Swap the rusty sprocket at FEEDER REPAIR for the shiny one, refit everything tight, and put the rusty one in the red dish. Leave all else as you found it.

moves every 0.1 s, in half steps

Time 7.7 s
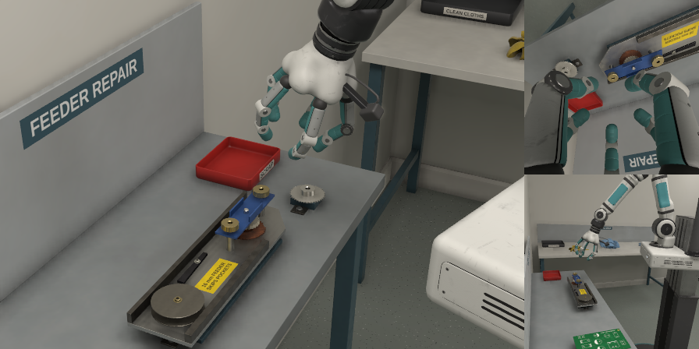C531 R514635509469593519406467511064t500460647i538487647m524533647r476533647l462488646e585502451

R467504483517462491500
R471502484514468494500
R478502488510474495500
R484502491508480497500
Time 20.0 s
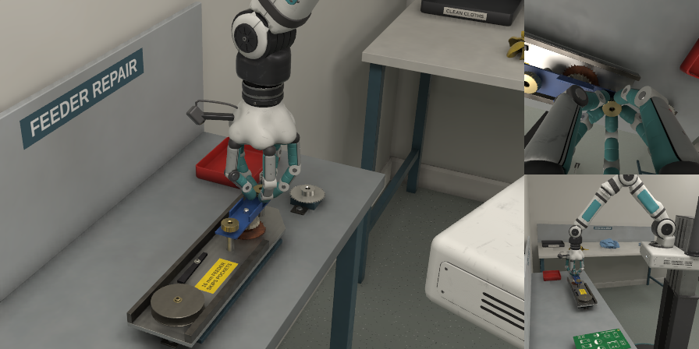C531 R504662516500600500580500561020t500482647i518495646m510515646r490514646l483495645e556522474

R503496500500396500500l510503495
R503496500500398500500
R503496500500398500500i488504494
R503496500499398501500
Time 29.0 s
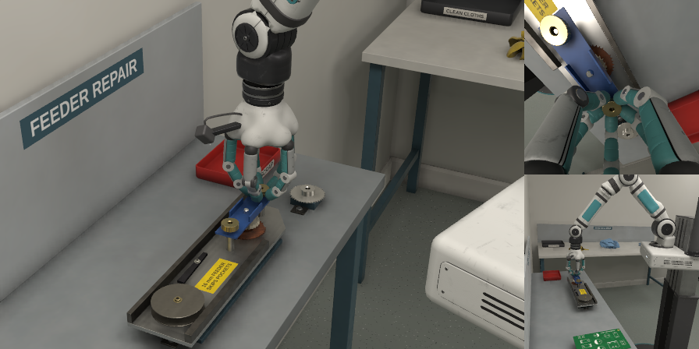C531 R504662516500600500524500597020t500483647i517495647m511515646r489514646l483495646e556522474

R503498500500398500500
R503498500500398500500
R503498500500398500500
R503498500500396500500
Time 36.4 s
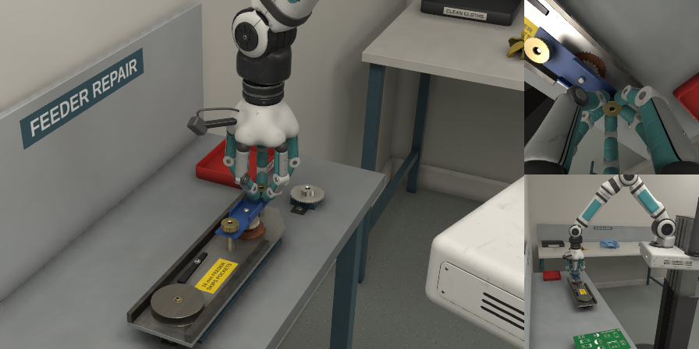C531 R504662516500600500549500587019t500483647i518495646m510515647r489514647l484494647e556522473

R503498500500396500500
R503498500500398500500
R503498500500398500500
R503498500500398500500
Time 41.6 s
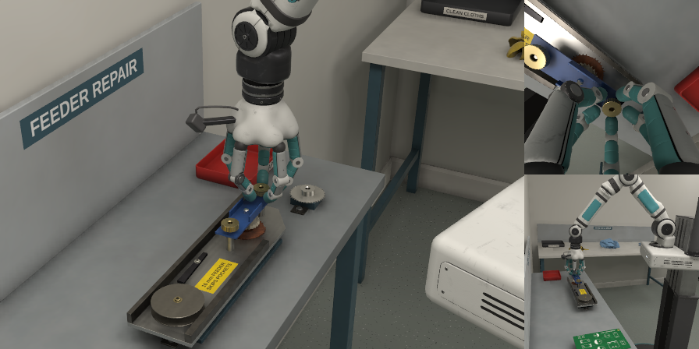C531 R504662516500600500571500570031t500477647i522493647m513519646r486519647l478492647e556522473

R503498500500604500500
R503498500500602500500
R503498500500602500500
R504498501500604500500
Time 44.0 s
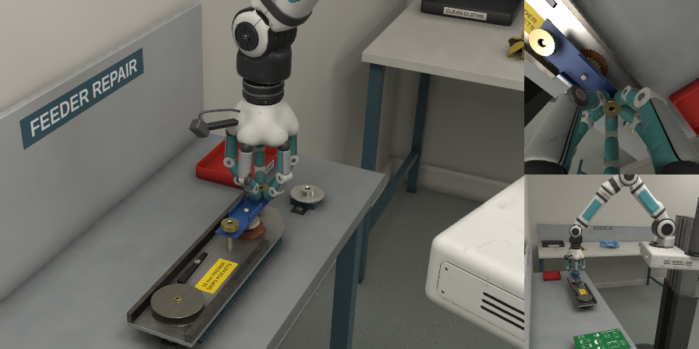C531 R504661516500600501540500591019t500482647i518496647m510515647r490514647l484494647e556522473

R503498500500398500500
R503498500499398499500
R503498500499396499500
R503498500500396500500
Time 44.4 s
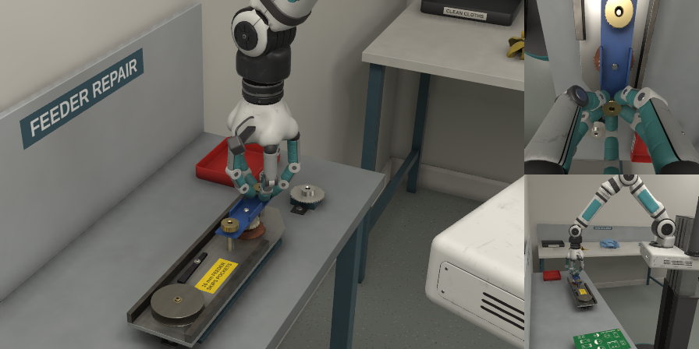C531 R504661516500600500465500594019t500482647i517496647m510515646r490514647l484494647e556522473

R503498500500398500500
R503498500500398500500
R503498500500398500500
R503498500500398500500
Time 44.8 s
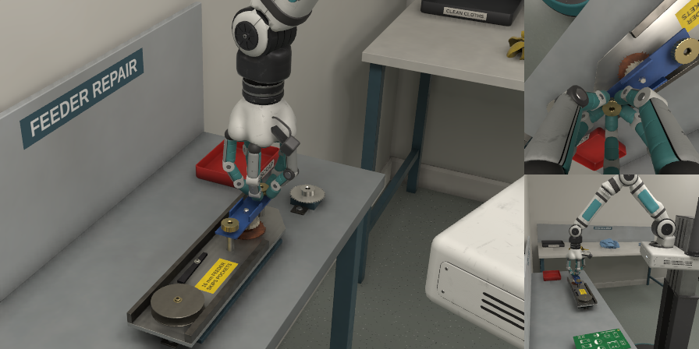C531 R504661516500600500410500543019t500482647i517496647m510515646r490514647l484494647e556522473

R503498500500396500500
R503498500500396500500i485501493m494489493l512506493
R504498498500398500500
R504498498500398500500
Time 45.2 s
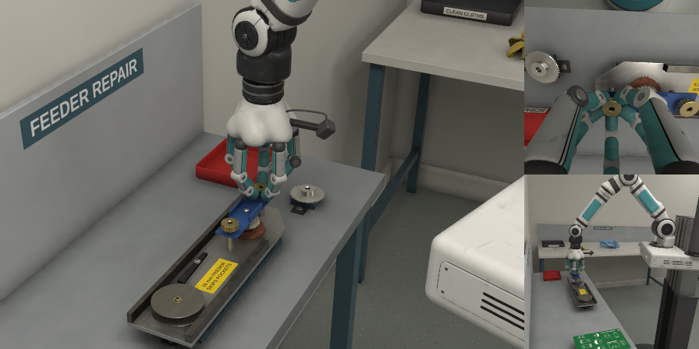C531 R504661516500600500406500467019t500482647i517495647m510514646r490514647l483495647e556522473

R504498498500398500500
R504498498500396500500
R504498498500396500500
R503498500500398500500
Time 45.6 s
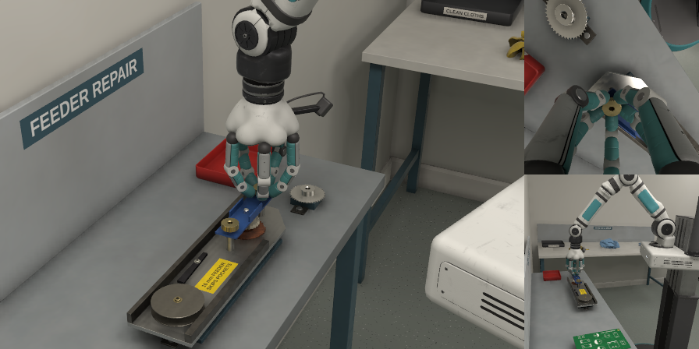C531 R504661516500600500456500410019t500482647i517495647m511514646r490514647l483495647e556522473

R503498500500398500500
R503498500500398500500
R503496500500398500500
R503494500500398500500
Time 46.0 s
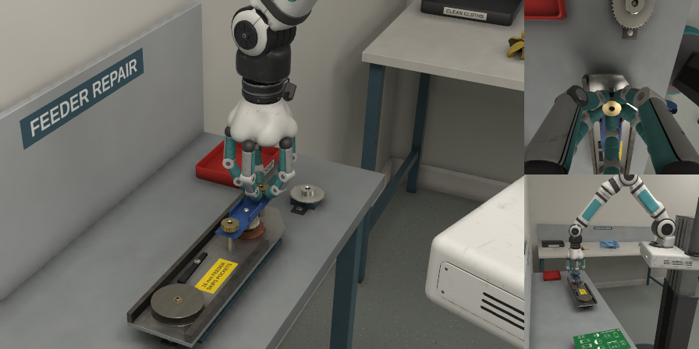C531 R504661516500600500531500405019t500482647i517494648m511514646r490514647l483495647e556522473

R503494500500410500500
R503496500501448501500
hold
R503498500500498500500
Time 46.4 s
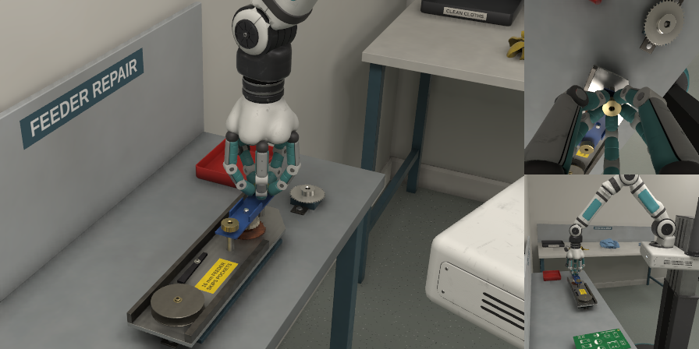C531 R504661516500600500560500420019t500482647i517494648m511514646r490514647l484495647e557521473

hold
hold
R503486500500504500500
R501474501500512500500i485503492m492491494r508489493l512504493
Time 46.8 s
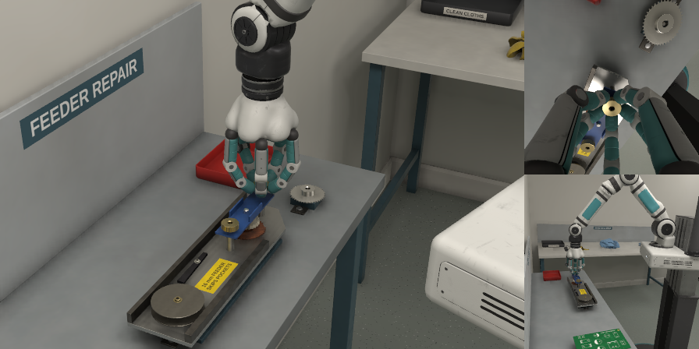C531 R504659516500600500558500419019t500482647i517494648m511514646r490514647l484495647e557521473

R490470510499536501500
R477472519499560501500
R460482531500572500500
R448492539500576500500
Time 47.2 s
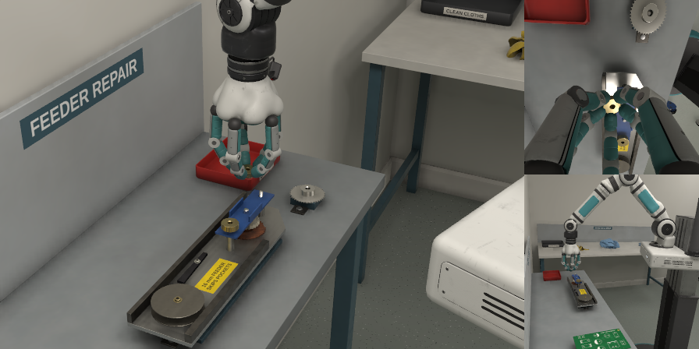C531 R497654521500600500517500401016t500483647i515495647m510512645r490513647l486496645e556522473

R438500543500582500500i485505492r511490493l511502494
R436504545500586500500i489504494m493493495r508490494l508501497
R439510544501590501500
R441516543501592501500
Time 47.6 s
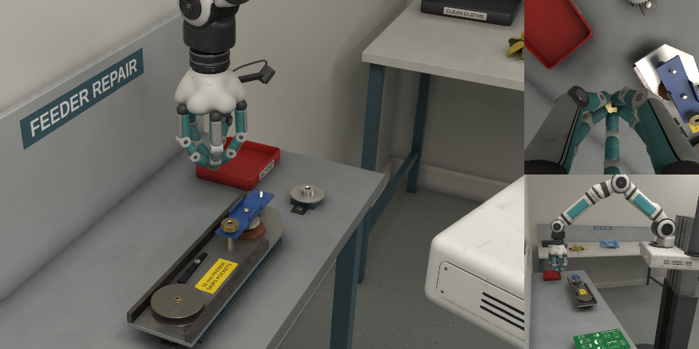C531 R482656531500600500453500412016t500484646i515495647m510512646r492513647l487496645e548532479

R443530540501592501500t500508495i489505493r506489493l507500496
R450544536500592500500
R463552528500590500500
R477554519501586501500
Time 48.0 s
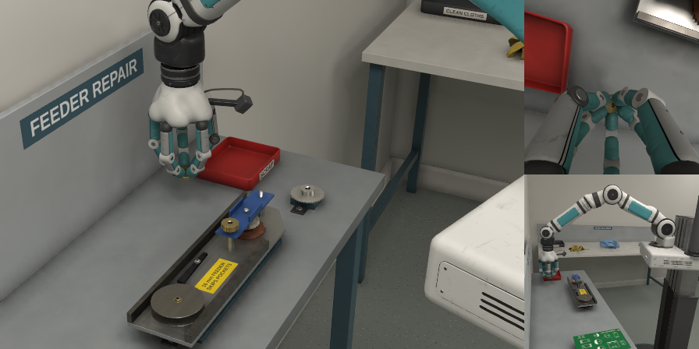C531 R472667538501600500408501461016t500484646i515495646m509513646r491513647l487495644e540547484

R488550510501580501500
R495544506501576501500
R500536503501566501500i489506493m494492494l506501498
R501528501500554503500
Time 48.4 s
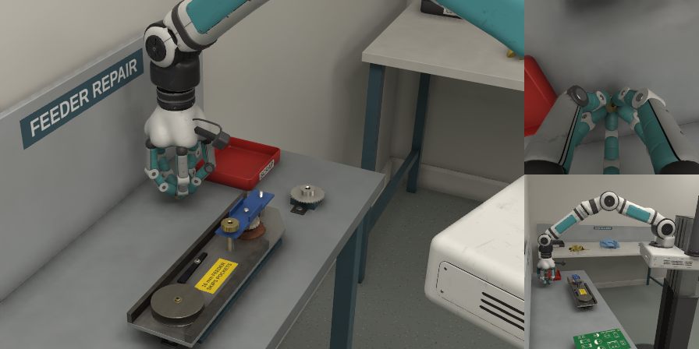C531 R470676539500600500401500514016t500484646i515495646m509513646r491513647l487495645e537555487

R503524500500532503500
R503518500
R503516500
hold
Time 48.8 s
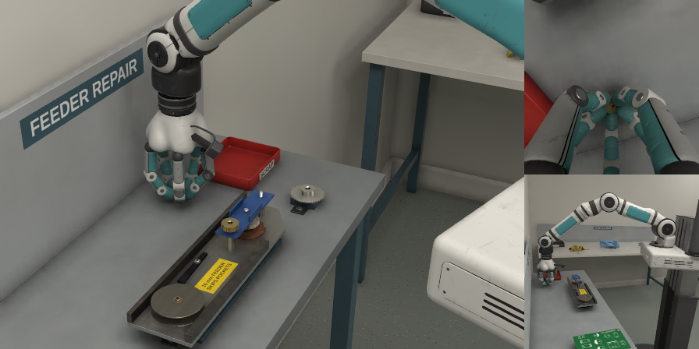C531 R470678539499600500403499523016t500483646i515495646m509512645r491512647l487495645e537557487

Rt500508496i489504494r508490493l509503495
hold
R504512498t500506497i491503495m496494496r506492495l507502496
R504504498501500499500t500502499i497501499m498498499r501497499l502501500
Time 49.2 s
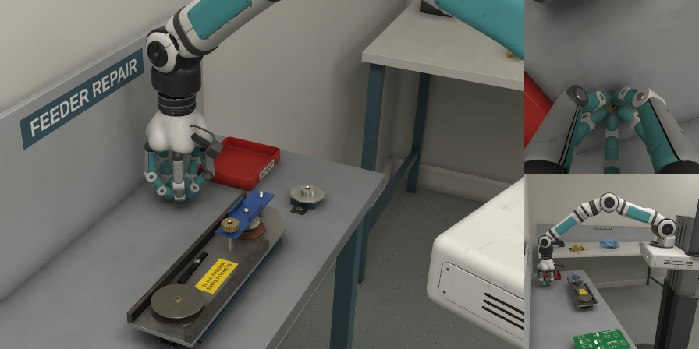C531 R470678539499600500403499523016t500483646i515494646m510512645r491513646l487496644e537558487

R504496498t500499500i500500499m500501500r499500500l499500501
R504496498500500500500i501500500r499500500
Rt500499500m500501500r499500500l499499500
Ri502499500m501502500r499501500l499499500
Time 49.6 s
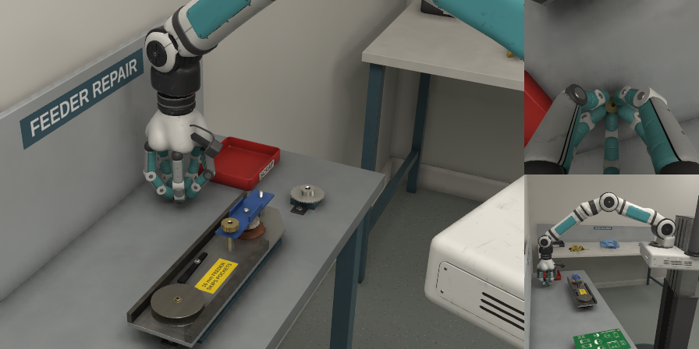C531 R470678539500600500403500524019t500481646i516495646m510513645r490514647l485495645e537557487

Rt500497499i504499500m502503500r498502499l497498499
Rt500494500i508498500m504506500r495507499l491497500
Rt500493500i508498501m505507501r495507500l491497501
hold
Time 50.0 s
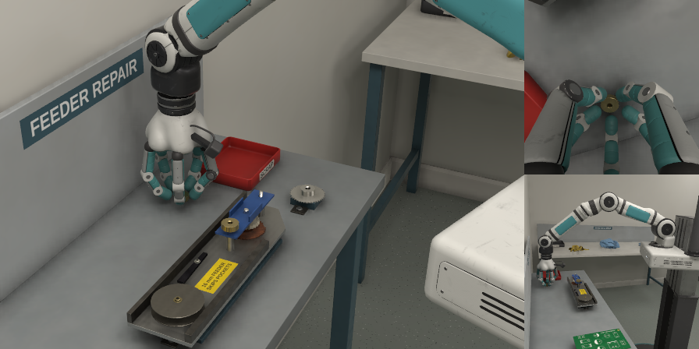C531 R470677539500600500403500524032t500475646i523493646m514519646r485520646l478492646e537557487

Rl496499501
hold
hold
R503482500t500501500r501500500
R503464500500504500500t500502499i495502498m497497498r503496498l504502498
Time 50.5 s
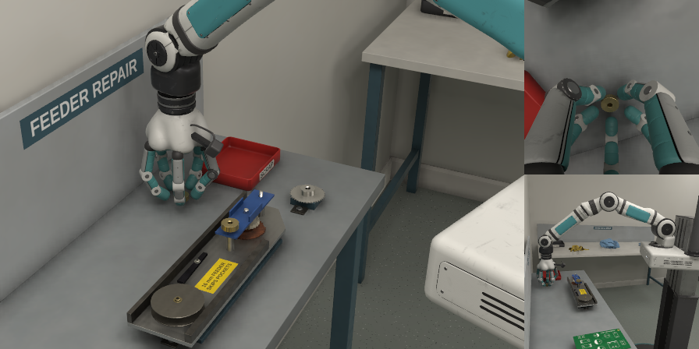C531 R470676539500600500403500524036t500474646i525492647m515521646r484521647l475492646e537556487

R507446496503524503500t500500501i499500500m499500500r501499500l500501500
R512436487504544507500t500500501
R522424471505556510500i502499501m501501501
R534424452503562511500r499501500
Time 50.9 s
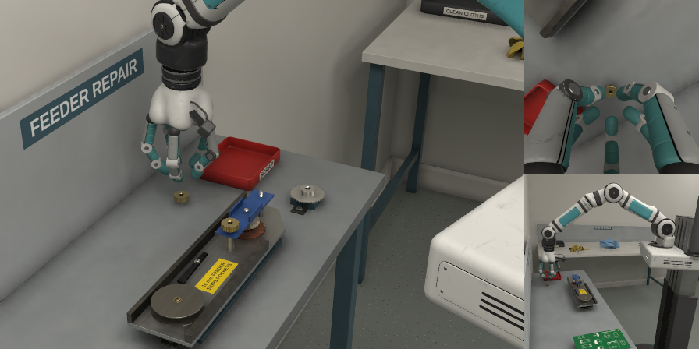C531 R472663536496600503413495550034t500475647i523492646m514520646r486520647l476493646e542542482

R545434438502566513500
R551446428500570514500
R554458422499572516500
R557468419498574517500
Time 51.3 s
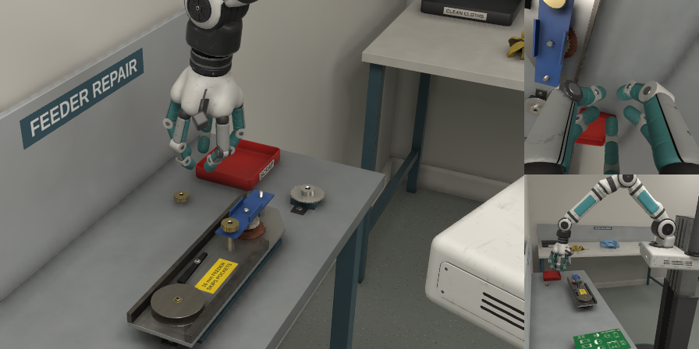C531 R482651521488599509451486586035t500475647i524492647m515520646r485521646l476493646e553522470

R560476419495576520500
R560480419494576521500
R558484420491572522500
R554488425488568522500
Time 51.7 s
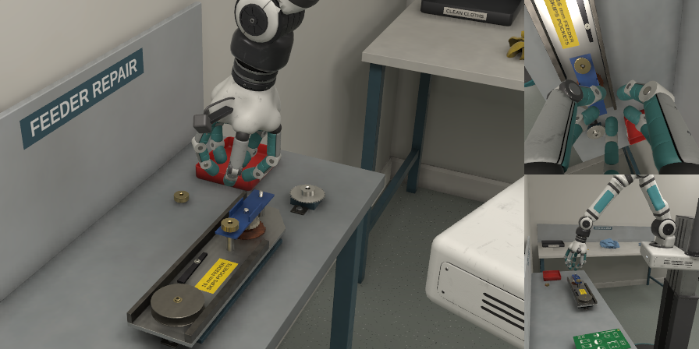C531 R494647503479597514507487599035t500475647i524492647m515520646r485521646l476493646e566510458

R547492438488566522500
R537494449487562520500
R527496462487558520500
R520498475488552519500
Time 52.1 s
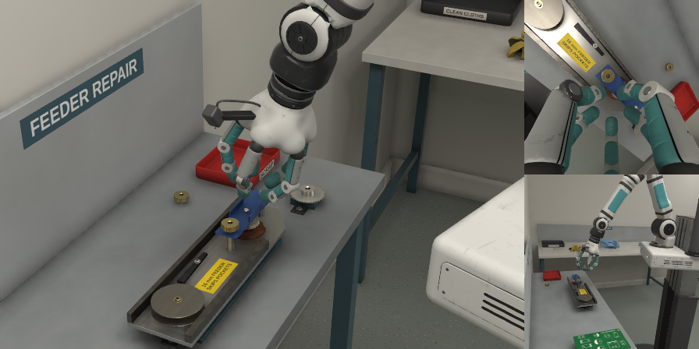C531 R502645492471594517552501585035t500475647i524492647m515520646r485521646l476493646e574505451

R511500488492532512500
R506498497496512504500
hold
hold
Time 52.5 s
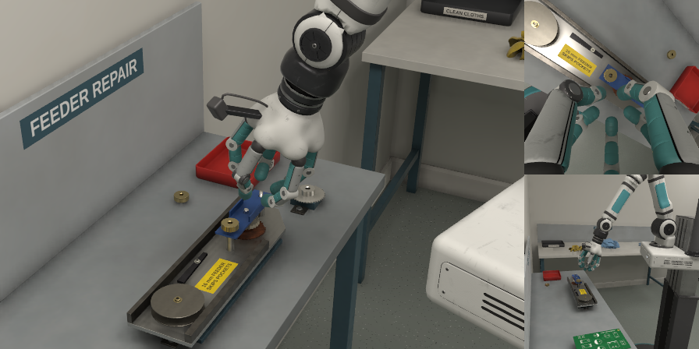C531 R503645490468593518564507576035t500475647i524492647m515520646r485521646l476493646e576504450

R494502503489520498500t500502500i499501500m499499501r501499501l501500501
R487504505479544494500t500503499i497501499m499498499r502498499l502500499
R480510506476556491500t500506498i492503497m496494497r505494497l507502497
R475516507474562490500t500500499i499500500m500499500r501499500l501500500
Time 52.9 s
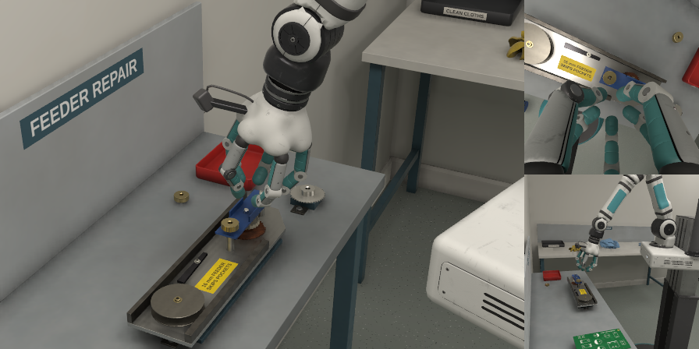C531 R501647491477596513582512555029t500478646i521493646m513518646r487519646l478493645e571506452

R471522508476566488500t500498501
R469528510477568487500t500497501
R476534508481566485500
R485536505485562486500i501500500m500501500
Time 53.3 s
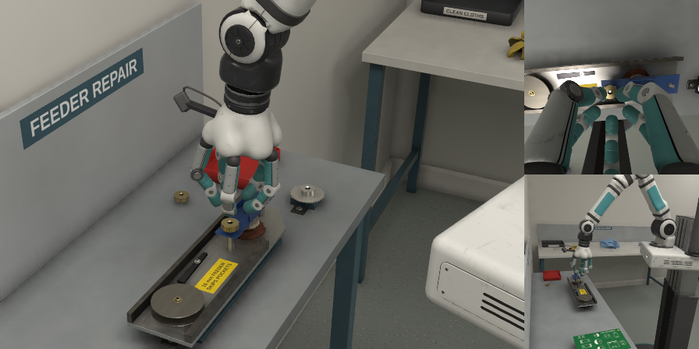C531 R494653492492600504599508507031t500476647i522493646m514518647r487519647l478493646e559514458

R493534502490550488500
R497532500493538490500
R500528500497522494500
R503520500
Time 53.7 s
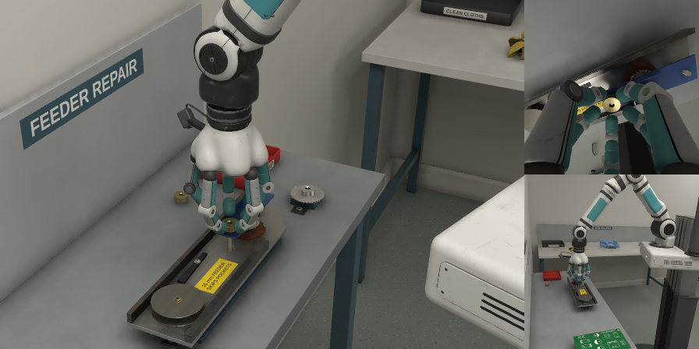C531 R493661492501600500597499477031t500476646i522493646m514519646r487519647l478493646e551520462

R503510500
hold
hold
R504500501500498500500t500502500i500500501m499499500r501498500l501500500
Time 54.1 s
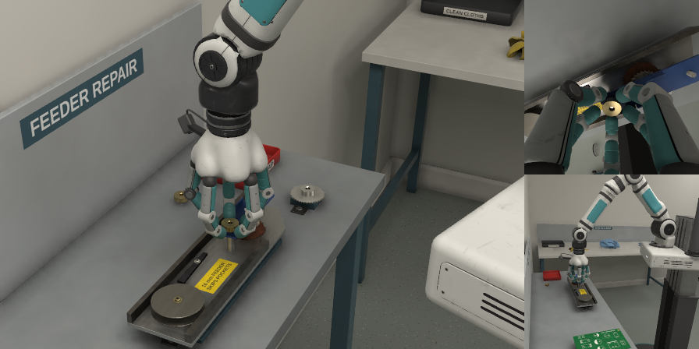C531 R493662492501600500597500477031t500476646i521493646m514519646r487519647l478493646e551521462

R504500501500496500500t500505500i497501501m497496500r503496500l504501500
R504498501499488501500i497501501
R503498500499474501500t500505500i496501500m497496500r500500499l504502500
R503498500500444500500t500505500i495502500m497496500r500500499l505502500
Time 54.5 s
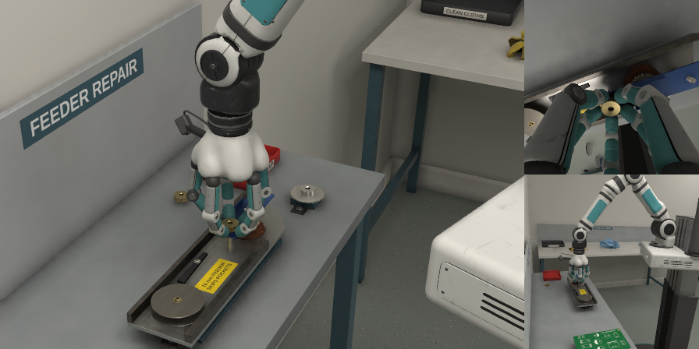C531 R493662493500600500599500487024t500480647i518494647m511516647r488517647l481494647e551521463

R503498500500414500500t500499500i495502500m497496500l500501500
R504500498500400500500t500505497i494502496m497494496r504493497l507502496
R504500498500398500500t500510494i487503492m492488491r509487493l515505491
R504500498500396500500t500516491i481505487m489483487r513482488l521508487
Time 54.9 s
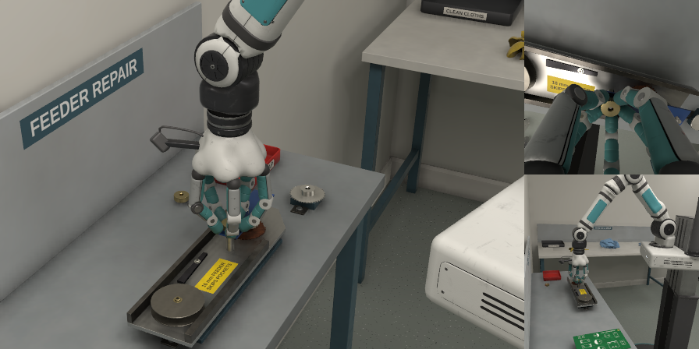C531 R493662493500600500584500554020t500481646i516496646m509514646r489515646l482493646e551521463

R504498498500396500500i481504488m490483488
R504496498500398500500r511485489l518509488
R504496498499398499500r510485490
R504498498499398499500i480503488
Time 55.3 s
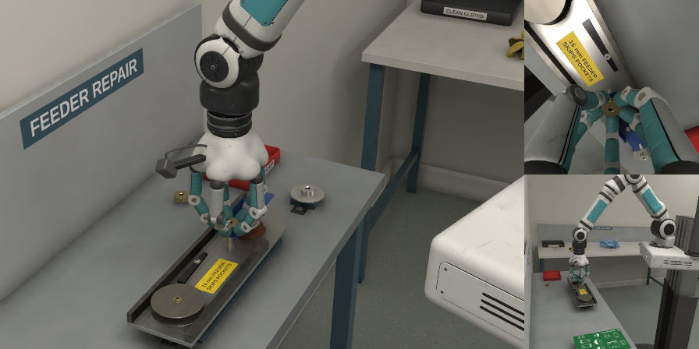C531 R493662493500600500522500597019t500482646i516496646m509514646r491515645l483494646e551521463

R506496500500398500500
R506496500500396500500
R506498500500396500500
R504496501500398500500i480502488r509484490
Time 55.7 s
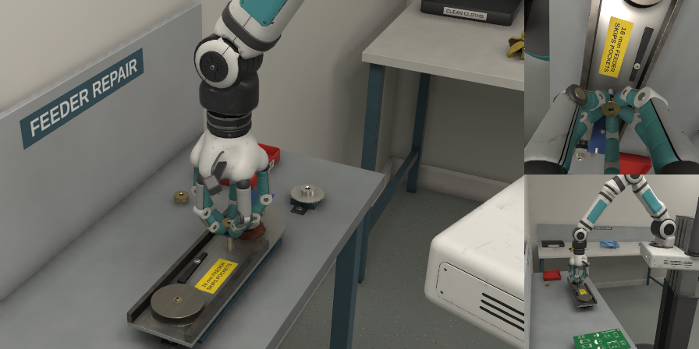C531 R493662492500600500447500585019t500482646i516496646m509514646r491515645l483494646e551521462

R504496501499398499500
R504498501499398499500
R504496501500398500500
R504496501500398500500
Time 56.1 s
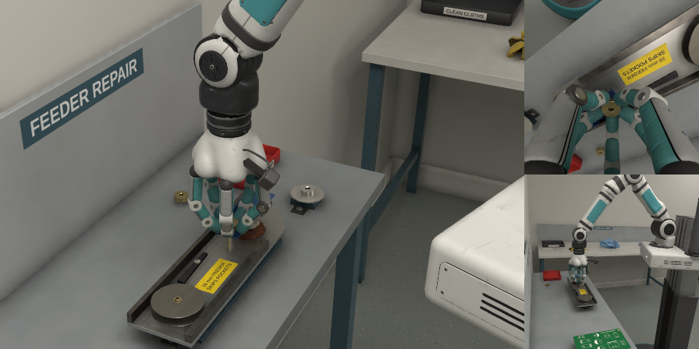C531 R493662492500600500403500525019t500482646i516496646m509514646r491515645l483494646e551521463

R504496501500396500500i480501488m491483489r509483490
R504496501500396500500
R504496501500398500500
R504498501500398500500
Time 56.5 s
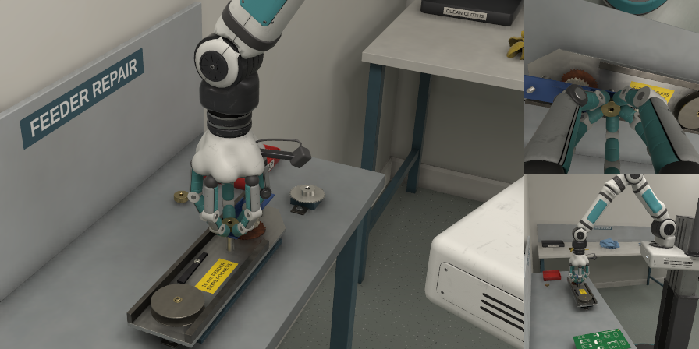C531 R493662492500600500414500450019t500482646i516495646m510513646r491515646l483494646e551521463

R503498503500398500500
R503496503500398500500r508482489
R503496503500398500500i481504489m489485489l519505489
R503496503500396500500
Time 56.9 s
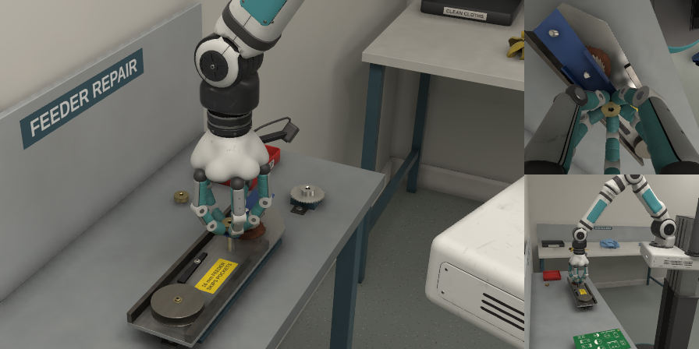C531 R493662492501600500473500404019t500482646i515493646m511512646r491515646l482496646e551521463

R501496501500396500500
R501498501500398500500
R501498501500398503500i481505488m488486489r507482489l519504489
R501496501499398501500
